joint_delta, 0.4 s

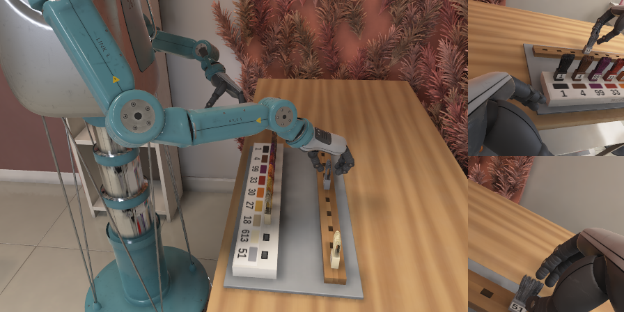R joints 23 26 -32 78 17 -41 48, 552 -223 92, 17 29 -94, 97 -22 10, 24, tips 15 28 124, 21 67 125, 4 67 125. L joints -4 28 -29 104 55 -44 32, 316 66 98, -27 -75 -60, -95 13 27, 96, tips 15 12 123, 21 -106 124, 4 -106 125. Torso joints 479. Base. Camera 309 -988 620, 2 85 -53, 100 -5 -3

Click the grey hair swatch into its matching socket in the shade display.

R510451491393473575493493t500504500i500496501m500496500 B500500500
